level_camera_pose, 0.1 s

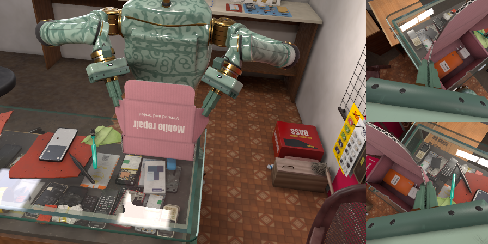R -163 491 774, 34 80 -49, -81 -2 -59, 2. L 92 494 748, -45 79 -41, -63 4 77, 2. Base. Camera 661, 3 58 81, 100 -6 0
R459623444534580451419498441002 L523623437455579459437504577002 B500500500

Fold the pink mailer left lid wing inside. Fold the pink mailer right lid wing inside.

R461623444526580447411498454004 L522624438462580454425503566004
